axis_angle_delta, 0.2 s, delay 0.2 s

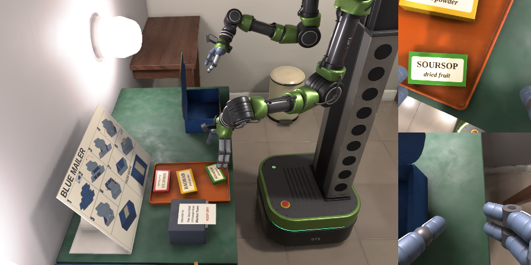R 497 -196 137, 51 -2 -86, -4 -100 -1, 39, tips 0 -29 145, 12 28 146, -12 28 147. L 518 329 76, 27 10 -96, 25 -97 -3, 121, tips 0 69 146, 12 -68 147, -12 -69 147. Base. Camera 591 1269 953, -1 -77 -64, -100 6 -5

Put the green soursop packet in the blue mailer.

right position: -0.3 -0.5 -0.1; rotation: -0.43 0.90 -0.09 0.5; gripper: 3.9; thumb: 0.0 0.0 0.0; index: 0.0 0.0 0.0; middle: 0.0 0.0 0.0
left position: 0.5 4.4 -3.0; rotation: 0.19 -0.10 0.98 2.0; gripper: 12.1; thumb: 0.0 0.0 0.0; index: 0.0 0.0 0.0; middle: 0.0 0.0 0.0
base: 0.0 0.0 0.0
